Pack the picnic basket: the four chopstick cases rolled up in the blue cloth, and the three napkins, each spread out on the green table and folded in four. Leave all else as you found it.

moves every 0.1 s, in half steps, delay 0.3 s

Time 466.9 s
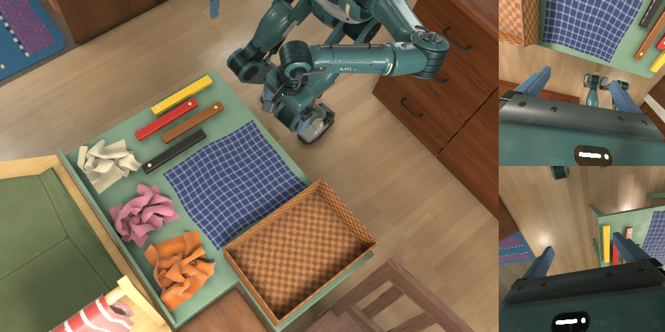C565 R478749488499600500565501424110e452705558 L532754405500600500436500577110e605711418

hold
B501501500
B502504500
B504508499
B507512499
B510516498
B512519498
B513523498
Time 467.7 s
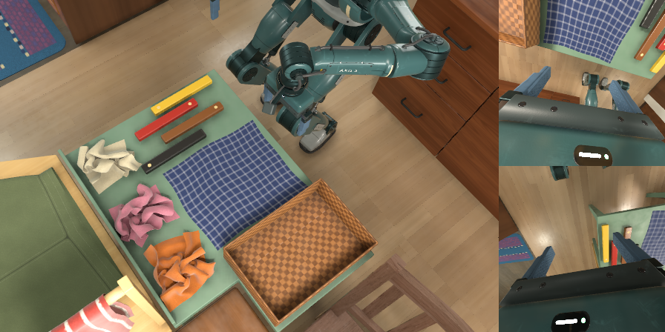C565 R478749486499600500565500424110e453705556 L532754403500600500436500577110e605711416

B515526497
B517529497
B518531497
B519533497
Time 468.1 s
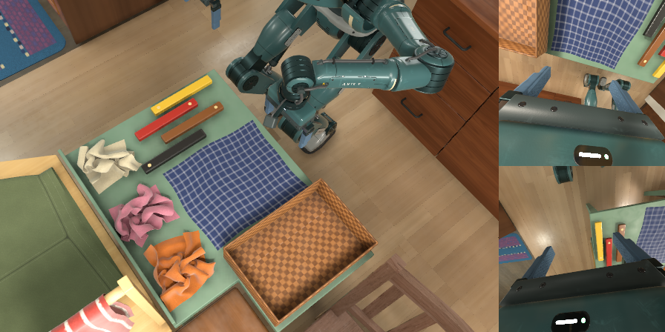C565 R479749478500600500565500424110e454705547 L533754394500600500436500577110e606711407

B521535496
B522537496
B523538496
B523538496
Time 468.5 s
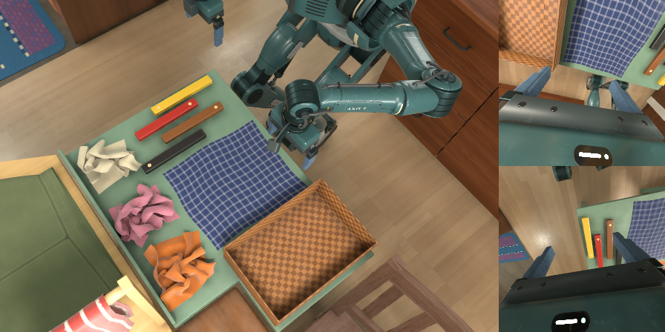C565 R482749463500600500564500423110e457705533 L534754379500600500437500578110e607711391

B523539496
B522538496
B522537496
B521536496
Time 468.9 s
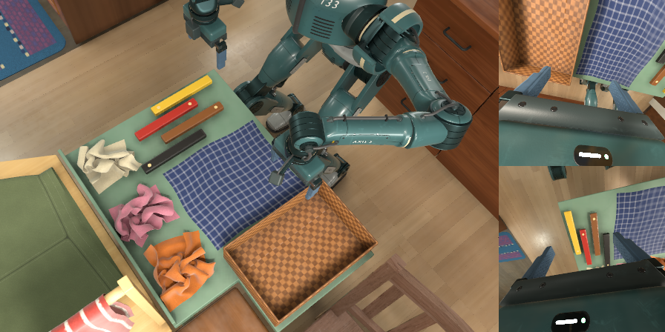C565 R484749445499600500563501422110e460705516 L536754361500600500438500578110e609711372

B521535497
B519533497
B518531497
B516528497
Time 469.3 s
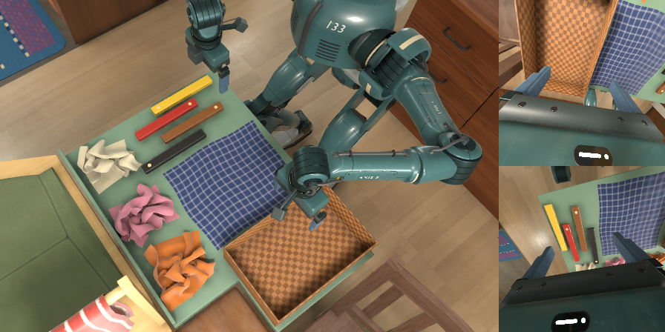C565 R486749428500600500562500421110e463705498 L536754342500600500439500579110e610711353

B515525497
B513522498
B511519498
B509515498
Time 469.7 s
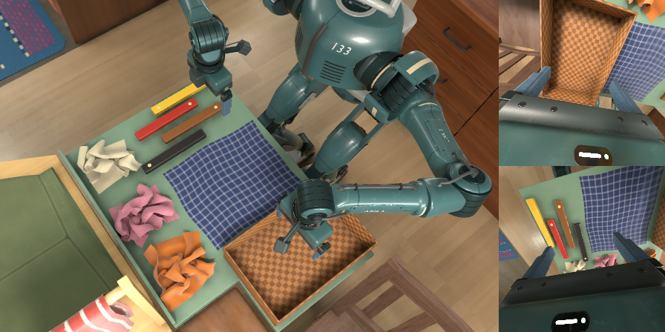C565 R487749413499600500561501421110e465705483 L538754327500600500440500580110e611711337

B507511499
B505508500
hold
hold
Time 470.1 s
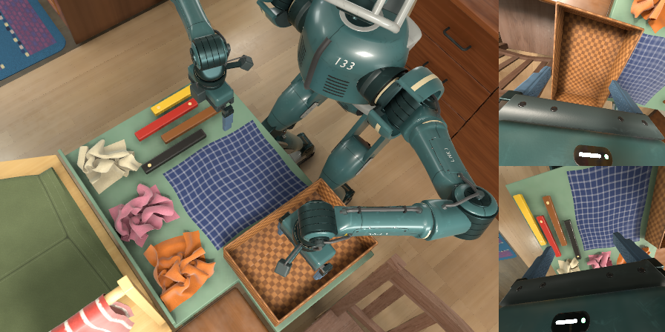C565 R488749403499600500561501421110e467705474 L538755317500600500440500580110e611711327

hold
hold
hold
R494506501500500500497
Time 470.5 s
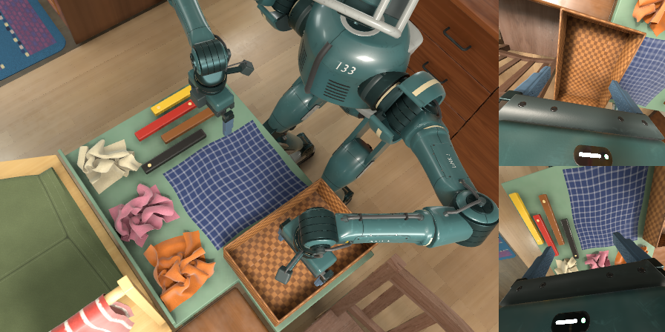C565 R489749401499600500561501421110e467705472 L538754315500600500440500580110e611711324

R487512501500500500487
R476524499
R464532498500500500486
R457542498
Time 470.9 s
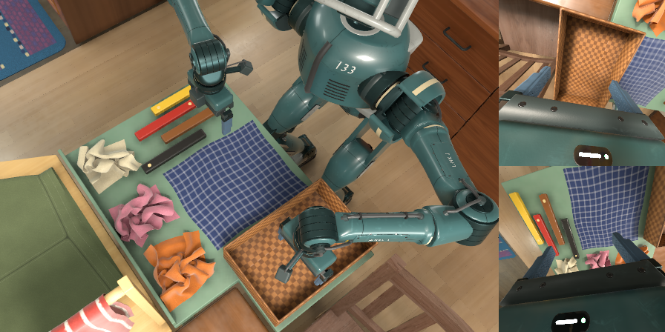C565 R488750401499600500561501421103e467706472 L538754315500600500440500580110e611711325

R452550497500500500486
R452554497
R454554498500500500489
R457556498
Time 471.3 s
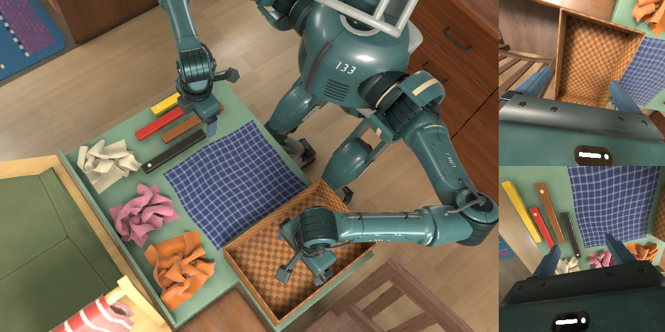C565 R480758401500600500561500420080e464710473 L538754315500600500440500580110e611711325

R458556496499502502491
R460558498
R461560496500500500493e494524501
R464562496
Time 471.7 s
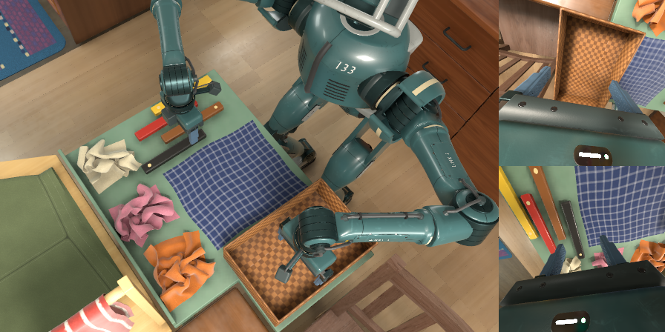C565 R470770400500600501561500420061e462717474 L538754315500600500440500580110e611711325

R466562495500500500495
R466564495
R469562495499500502496
R475558497
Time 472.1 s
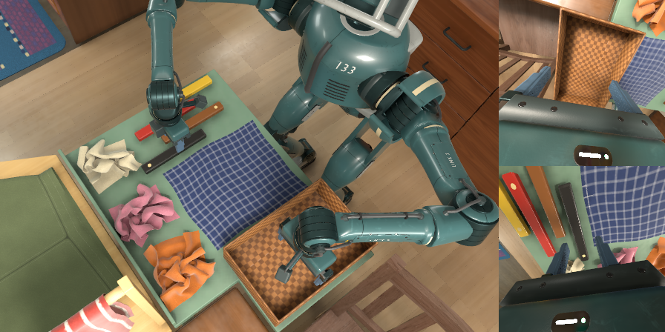C565 R462783399500600500560500420045e460723474 L538754315500600500440500580110e611711325

R482550497
R487536498
R493522500
R496508499
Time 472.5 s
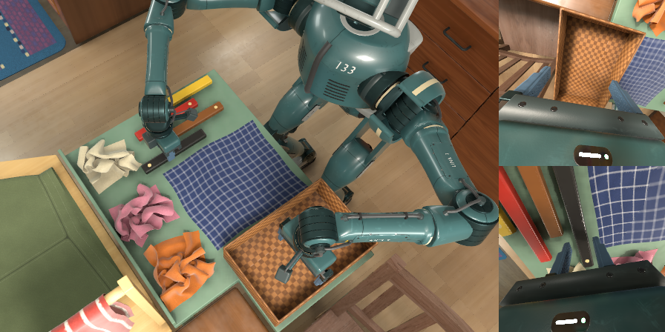C565 R456796398500600500560500420040e460730472 L538754315500600500440500580110e611711325

R498502499
hold
hold
hold
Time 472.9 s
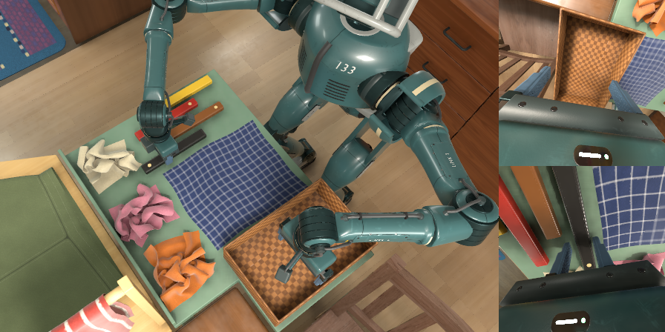C565 R454800398500600500560500420040e460733471 L538754315500600500440500580110e611711325

R500502500
R500504500
R500506500
R500508500
R502510501
R503510500
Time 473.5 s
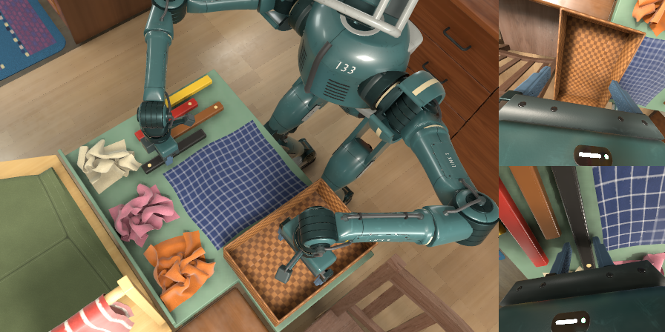C565 R454801397500600500560500420040e460733471 L538754315500600500440500580110e611711325

R501508498
R500508500
R500500500
hold
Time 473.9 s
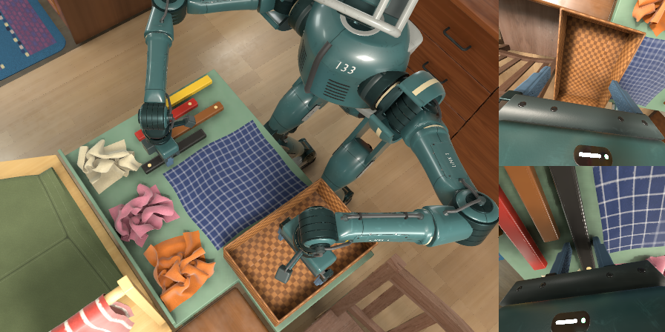C565 R454803397500600500560500420040e460734471 L538754315500600500440500580110e611711325

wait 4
R499500502500500500496
hold
R500500500500500500496
hold
R501498498500500500496
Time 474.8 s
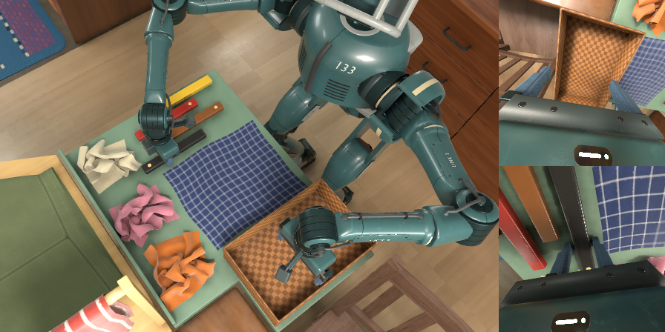C565 R454803397500600500560500420036e460734471 L538754315500600500440500580110e611711325

hold
R500498500501500498496
R500498500
R501498498500500500496
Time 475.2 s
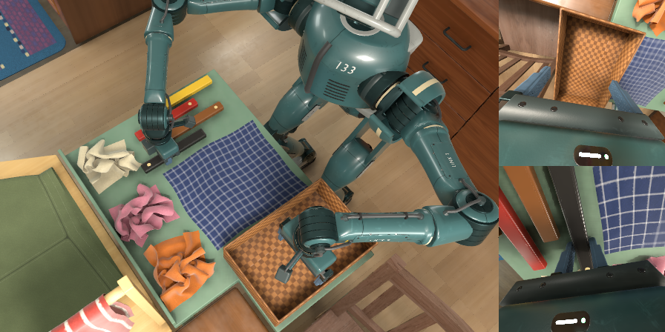C565 R454803397500600500560500420028e460734471 L538754315500600500440500580110e611711325

hold
R500500500
hold
hold
